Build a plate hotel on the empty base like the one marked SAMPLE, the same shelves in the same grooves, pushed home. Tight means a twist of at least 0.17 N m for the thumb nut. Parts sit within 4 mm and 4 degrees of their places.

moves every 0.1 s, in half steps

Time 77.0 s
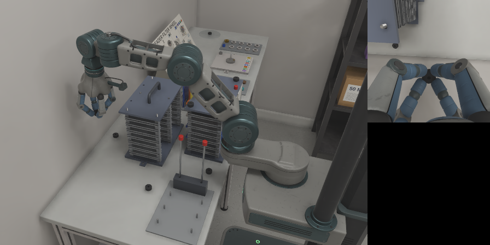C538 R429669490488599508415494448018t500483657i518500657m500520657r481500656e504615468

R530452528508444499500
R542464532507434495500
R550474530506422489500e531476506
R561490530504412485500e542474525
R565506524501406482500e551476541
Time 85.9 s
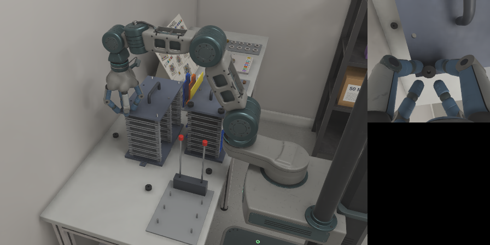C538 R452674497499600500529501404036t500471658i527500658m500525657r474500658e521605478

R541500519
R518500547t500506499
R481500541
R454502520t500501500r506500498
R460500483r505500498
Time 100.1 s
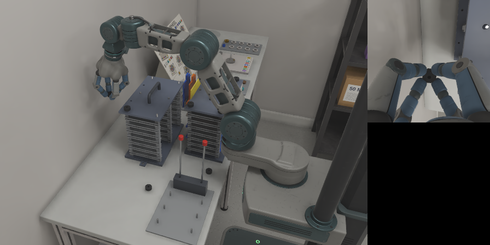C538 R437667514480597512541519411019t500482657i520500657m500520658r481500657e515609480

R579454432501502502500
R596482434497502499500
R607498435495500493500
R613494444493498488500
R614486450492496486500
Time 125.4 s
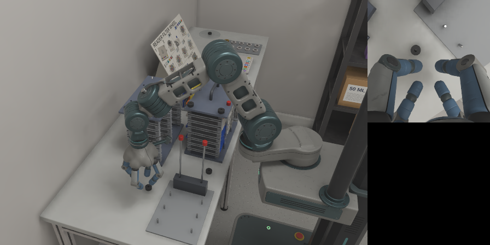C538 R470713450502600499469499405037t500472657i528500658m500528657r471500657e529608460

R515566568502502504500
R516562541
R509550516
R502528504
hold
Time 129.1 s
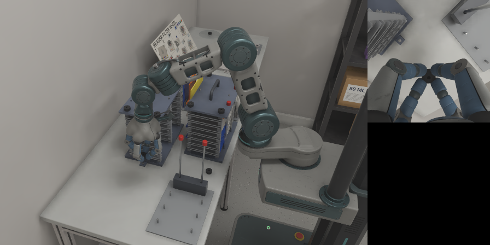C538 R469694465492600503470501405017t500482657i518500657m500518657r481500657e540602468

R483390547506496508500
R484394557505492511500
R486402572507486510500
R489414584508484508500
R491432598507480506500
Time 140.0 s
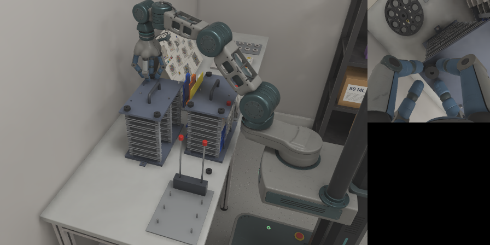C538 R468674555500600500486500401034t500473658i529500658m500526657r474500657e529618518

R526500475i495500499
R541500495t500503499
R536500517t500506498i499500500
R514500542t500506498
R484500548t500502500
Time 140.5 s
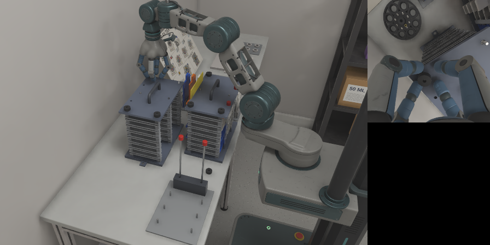C538 R474674558500600500486500401032t500475657i526500658m500526657r470500659e534613516

R460500528t500499500r506500498
R457500486r503500499
R474504457t500499500m500493498
R505500456
R525500472i495500498m500499500
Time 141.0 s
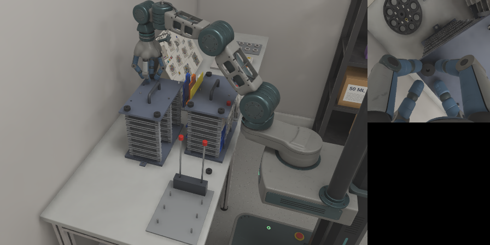C538 R469673554499600500485500401037t500470658i527500658m500526657r474500657e530616516

R540502491i497500499
R537502514t500506499i499500500
R518500542t500506499
R487500549t500503499r503500499
R462500532t500500499r505500498
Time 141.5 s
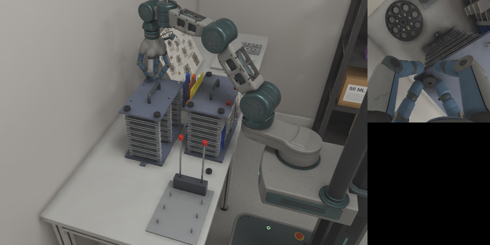C538 R472673559500600500486500401037t500476657i526500658m500531659r473500658e533615519

R457500491t500499500r503500499
R473504459m500493498r501500500
R490500458m500497499
R492500473i495500498
Ri495500498
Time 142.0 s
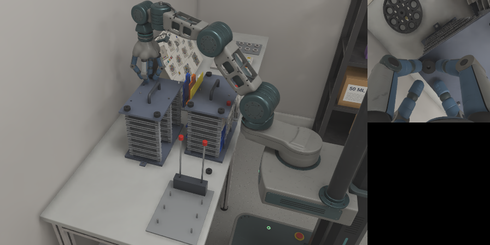C538 R467674554500600500485500401035t500472658i528500658m500526657r474500657e529617517

R500500500
R502500499i496500498
R521500497t500503499
R546500495i495500498
R549500513i497500499
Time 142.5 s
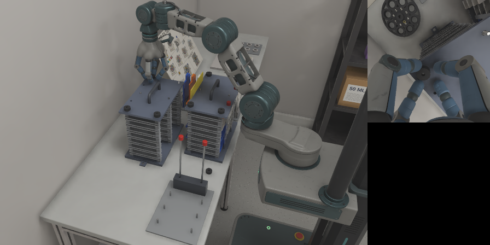C538 R473674554500600500486500401035t500472658i524500656m500526657r474500658e533613515

R528498538t500506498i500500501
R488500547i502500501
R460502533t500499500r506500498
R457502493
R473504459m500493498r501500500
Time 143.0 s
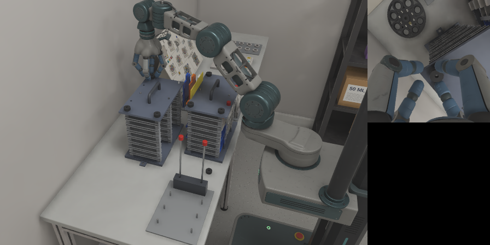C538 R468674558500600500485500401034t500474657i529500658m500527658r474500657e529619520

R504500455
R526500469m500499500
R542500492
R537498521t500506499
R513498545t500505499
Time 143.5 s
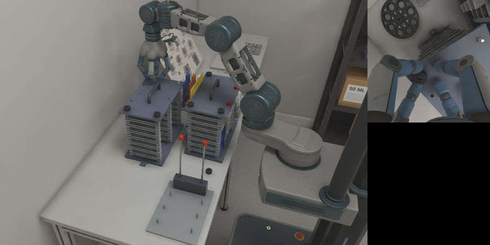C538 R474673555500600500486500401033t500474657i526500657m500526658r469500660e535612515

R481502546t500501500r505500498
R458500525r506500497
R457500482
R478502455m500493497r501500500
R510500458m500497498r499500500
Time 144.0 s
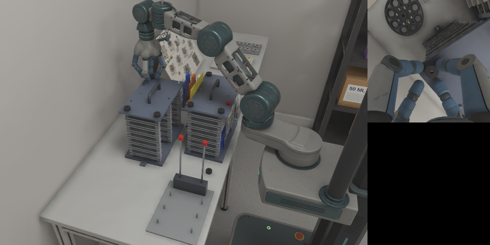C538 R468673555500600500486500401033t500474658i529500658m500526657r475500657e529618518

R531500476i495500499m500499500r499500501
R543502499
R533500525t500506498
R507500545
R474502546t500501500r505500498
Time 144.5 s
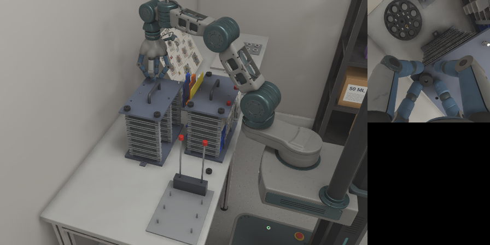C538 R474674558500600500486500401033t500475657i525500657m500527658r471500659e534613518

R457502517t500499500r506500498
R461502476m500495498r502500499
R484502454i501500500m500494497e497490479
R509500461i496500499m500498499
R524500481i495500498e516470462
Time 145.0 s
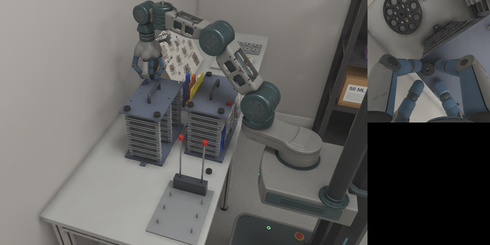C538 R469674554500600500486500401035t500471658i528500658m500525657r474500657e531616517

R538500492i498500499e500478436
R523498498t500504499
R496498515t500505499e498528564
R486500528t500506498i496500499m500495499r505500499e500528581
Rt500504499i500500501m500501500r500500501
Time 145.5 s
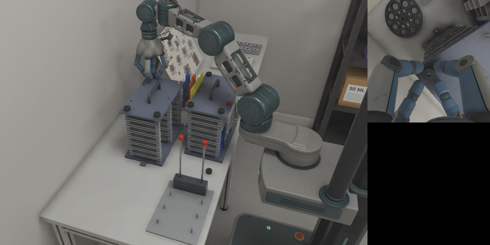C538 R471673557500600501485501401030t500475657i524500657m500524657r476500657e530617518

Rm500501500r499500500
Rt500499501i502500501
Ri501500500
hold
hold
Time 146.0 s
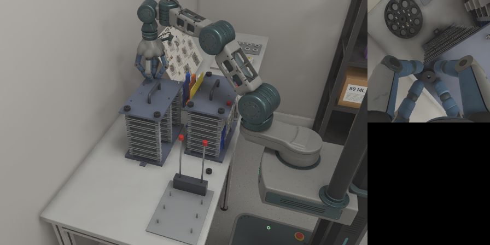C538 R471673556500600500485500401033t500474658i526500658m500526657r474500657e531617520

R501500502
hold
hold
hold
Rt500506500i495500500m500496500r504500500
hold
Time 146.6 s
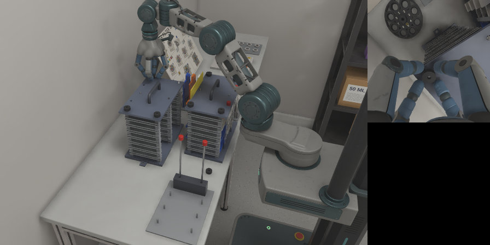C538 R471673557500600500485500401028t500477658i524500658m500524657r475500657e531617520

Rt500506500i495500500m500496500r504500500
Rt500506500i495500500m500495500r505500500
Rt500506500i495500500m500495500
Rt500502499i495500500m500501500r505500500
Rt500503498i498500499m500497499r502500499
Rt500508496i491500495m500489495r509500495
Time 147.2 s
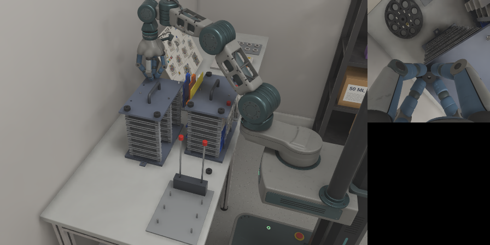C538 R471673557500600500485500401021t500482658i519500658m500522658r479500658e531617520

Rt500512494i485500491m500482491r516500491
Rt500514493i482500490m500480490r519500490
R500498500500508500500r518500491
R500498500500538500500
R500498500500568500500t500512494
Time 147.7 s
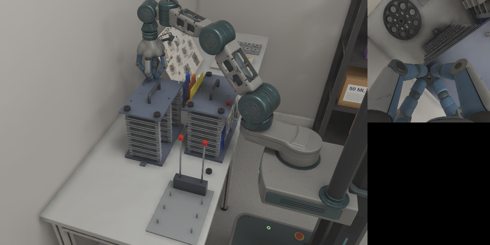C538 R471674557500600500474500403018t500484657i518500657m500520657r481500657e531617520

R500498500500582500500e490504478
R500498500502584499500
R500498500502586499500
R498498501500584500500
R498498501500584500500
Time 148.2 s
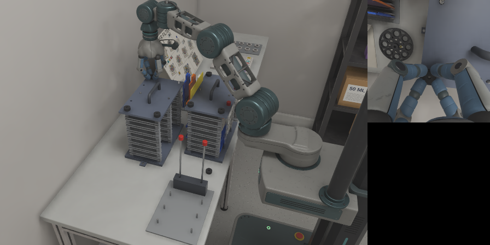C538 R472674556500600500414500449018t500484657i518500657m500520657r481500657e529617514

R498498501500584500500e486510482
R499498503500584500500
R499498503500584500500e484518489
R499498503503584501500e493516494
R499498503503584501500
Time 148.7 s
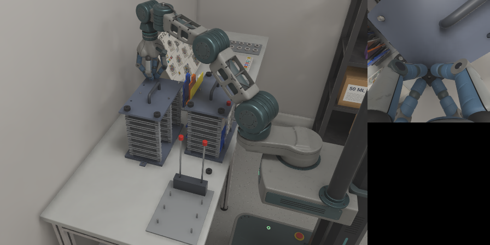C538 R472674556500600500403500525018t500483657i518500657m500520657r481500657e526620510

R500498504501584502500
R500498504500584500500e494512501
R500498504500584500500
R500498504500586500500
R501498506501586502500e495512498
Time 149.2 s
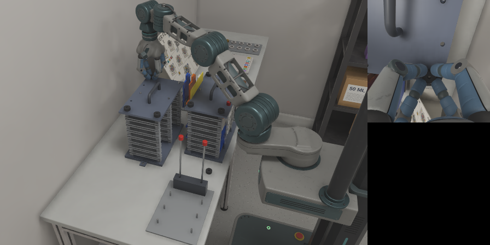C538 R471674556500600500442500581018t500483657i518500657m500520657r481500657e524623510

R501498506501586502500
R502498505500586500500
R502498505500586500500e498510501
R502498505502586499500
R502498505502580499500
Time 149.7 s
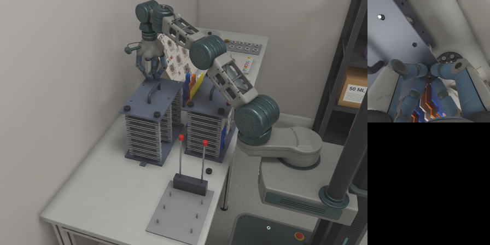C538 R471674556500600500524500597018t500483658i518500657m500520658r481500657e523626509

R505498507500560500500
R501500502500488500500
hold
hold
hold
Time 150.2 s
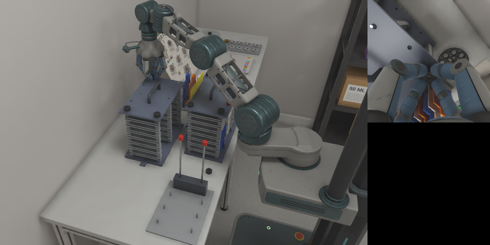C538 R471674556501600500532500595018t500483657i518500657m500520658r480500657e523626510

hold
Rt500509496i487500494m500485493r513500494
Rt500503499i495500498m500495498r505500498
Rt500499500i501500500m500501500r499500500
Rt500497500i503500500m500503500r497500500
Rt500495500i505500500m500505500r495500500
Rt500489499i510500499m500510499r490500499
Rt500489499i509500500m500506500r493500500
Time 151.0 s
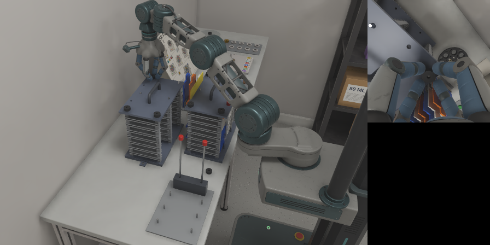C538 R471674556501600500533500595030t500477658i523500657m500526658r475500657e523626510

Rt500494500i505500500m500503500r497500500
R501494497t500499500
R501468497500496500500
R503440497498490501500t500501500
R513424485498474505500
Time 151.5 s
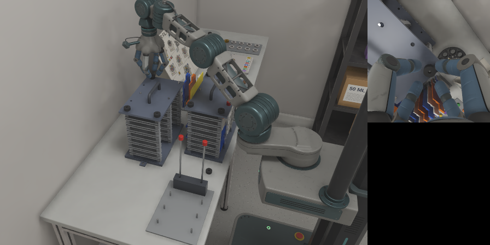C538 R471667556500600500529500596039t500471657i529500657m500529658r472500657e523624511

R527422471495460509500
R533428455496454511500
R536444452496452511500
R538454442496450511500
R537458425498446510500
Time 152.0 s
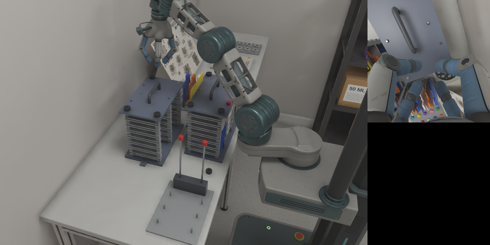C538 R478651546492600496493504600039t500471657i529500657m500529658r472500657e530615500

R532468403501440506500
R523478387504438500500
R513490376506438493500
R506498375504442489500
R502506375503444488500
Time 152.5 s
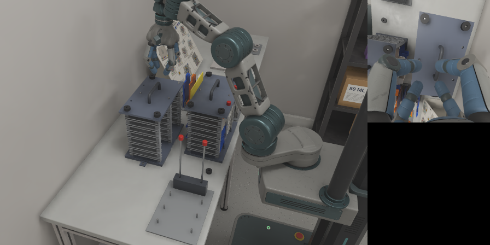C538 R484645515494600493438502578039t500471657i529500657m500529658r472500657e539606477

R501514377503446488500
R509526380503444488500
R521540388502442490500
R540558406499442494500
R555570426498444496500
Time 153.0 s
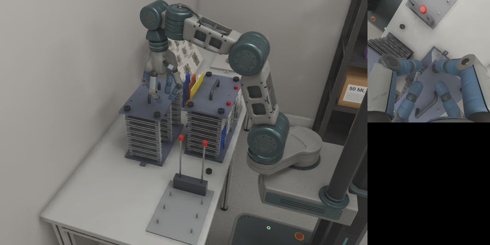C538 R488654485506600496407507536039t500471657i529500657m500529658r472500657e549602458

R554568454499454498500e553496442
R549560476500466500500e545502454
R546558486501474502500e545500467
R554564494499474503500e551496473
R563572499500470504500
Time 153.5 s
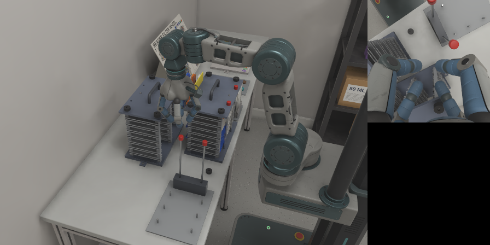C538 R502671477507600497400507503039t500471657i529500657m500529658r472500657e562601447

R569582503501468506500
R570588506502468505500
R568594505502470504500
R563598505502470504500
R554598505502472504500
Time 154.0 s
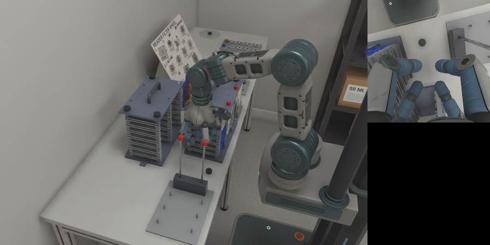C538 R520696478502600499404502474039t500471657i528500657m500529658r472500657e573599443

R543594503502476504500
R531590502501480502500
R522588501501484502500
R514580502503488501500
R507568501503492501500
